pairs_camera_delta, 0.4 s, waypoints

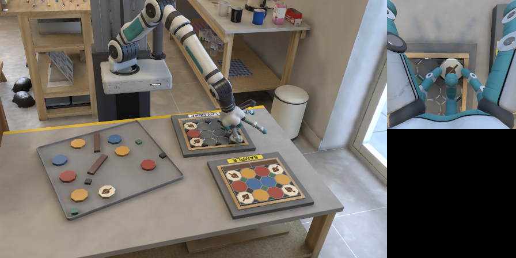R 191 22 1584, 35 71 62, -59 67 -44, 98, tips 0 -119 127, 111 -36 130, 16 27 149, 12 -17 93, -31 -8 149. Base. Camera 969, 6 -81 -58

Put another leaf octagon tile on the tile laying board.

position x=+0 y=+0 z=+0 grip=+6 thumb thumb_x=+0 thumb_y=+0 thumb_z=+0 index index_x=+0 index_y=+0 index_z=+0 middle middle_x=+6 middle_y=+8 middle_z=+0 ring ring_x=+0 ring_y=+0 ring_z=+0 little little_x=-9 little_y=-3 little_z=+0 | base forward=+0 left=+0 turn_left=+0.0
